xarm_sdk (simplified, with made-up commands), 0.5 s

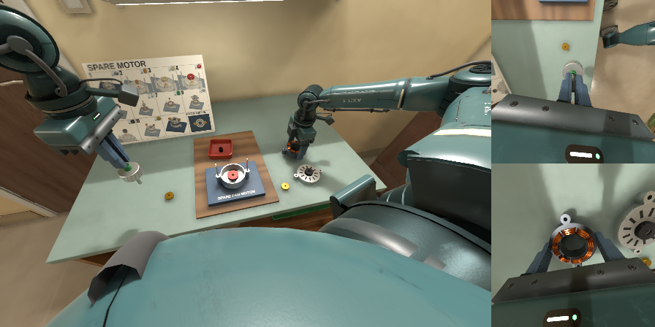R 402 -433 28, 0 -1 -100, -96 29 0, 80. L 425 78 223, 0 0 -100, -87 49 0, 7. Base. Head -29 50. Camera 97 -38 482, 56 -32 -76, -49 -87 0
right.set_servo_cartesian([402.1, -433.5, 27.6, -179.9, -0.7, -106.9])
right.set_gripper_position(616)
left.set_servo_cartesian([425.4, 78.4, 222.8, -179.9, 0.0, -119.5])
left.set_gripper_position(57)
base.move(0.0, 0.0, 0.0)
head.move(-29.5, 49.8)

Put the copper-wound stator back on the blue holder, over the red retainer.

right.set_servo_cartesian([398.3, -365.8, 105.3, -179.6, -0.6, -106.9])
right.set_gripper_position(539)
left.set_servo_cartesian([424.8, 78.6, 223.8, -179.8, 0.0, -119.4])
left.set_gripper_position(3)
head.move(-29.4, 49.8)
